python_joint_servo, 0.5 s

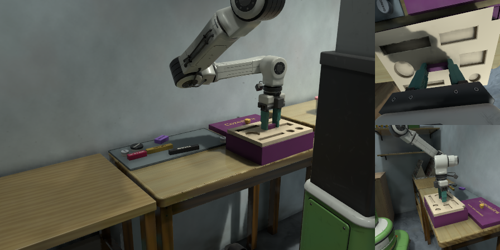R joints -27 54 103 112 -52 -93 78, 582 -229 97, 0 1 -100, 22 -98 -1, 49. Torso joints 484. Base. Camera -523 523 535, 89 -33 -31, -36 -93 -2
arm.servo_j([-0.464, 0.940, 1.801, 1.959, -0.904, -1.632, 1.370])
arm.gripper.move(0.049)
torso.move(0.484)
base.move(0.000, 0.000, 0.000)

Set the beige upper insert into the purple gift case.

arm.servo_j([-0.468, 0.931, 1.817, 1.940, -0.889, -1.612, 1.379])
arm.gripper.move(0.040)
